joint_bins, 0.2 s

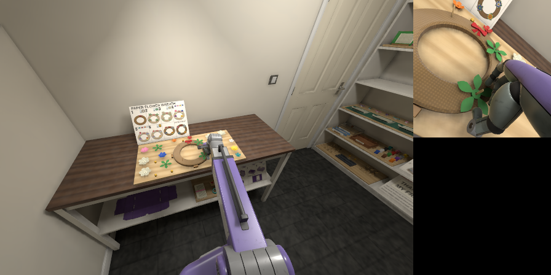R joints 14 91 49 8 -60 -8, 657 -115 42, -9 7 -99, 99 -12 -9, 25, tips 16 17 106, 16 79 105, 7 36 86, -9 31 78, -18 32 70. Torso joints 593. Base. Camera 36 138 735, 72 -30 -62, -38 -92 0

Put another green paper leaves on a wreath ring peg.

124 134 136 131 121 121 69 128 128 128 128 128 128 128 128 128 128 128 128 128 128 128 128 128 128 128
